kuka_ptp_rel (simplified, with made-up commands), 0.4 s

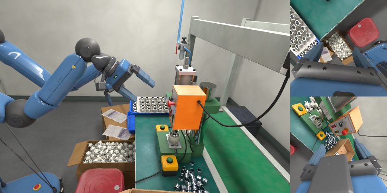R joints -10 53 86 -8 -87 -64, 796 -121 1174, 78 0 -63, 59 -33 74, 94. L joints 1 37 85 2 -108 130, 675 217 953, 25 -2 -97, -74 -65 -18, 94. Torso joints 631. Camera 765 -667 1436, 7 89 -46, 100 -6 4

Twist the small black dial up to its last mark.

R: PTP_REL {A1 -1.57, A2 -4.83, A3 -1.52, A4 -3.14, A5 15.40, A6 -7.09}
R: GRIP(37.4)
L: PTP_REL {A1 0.00, A2 0.04, A3 -0.15, A4 0.00, A5 0.09, A6 0.00}
